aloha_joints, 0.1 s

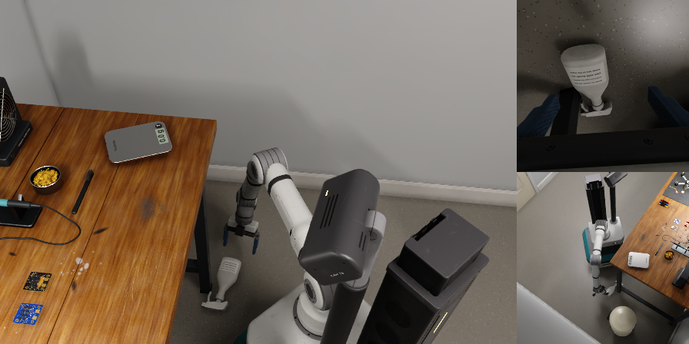R joints 17 77 82 21 40 -158, 557 -99 150, -20 30 -93, -85 -53 1, 110. Torso joints 65. Camera -297 587 1736, 51 -46 -73, -64 -77 3
[0.298, 1.341, 1.433, 0.368, 0.693, -2.751, 1.00, 0.065]

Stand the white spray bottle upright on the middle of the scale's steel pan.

[0.233, 1.405, 1.389, 0.400, 0.663, -2.755, 1.00, 0.065]
